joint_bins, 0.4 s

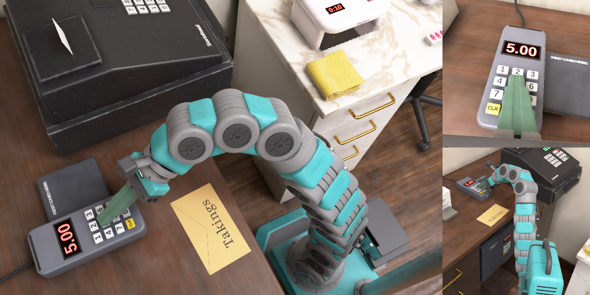R joints 66 3 -7 8 60 33 146, 541 -181 957, 77 8 -64, 10 -100 0, 0. Torso joints 94. Camera 486 121 1713, -23 -40 -89, -90 44 4

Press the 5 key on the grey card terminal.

128 130 129 125 128 130 135 1 128
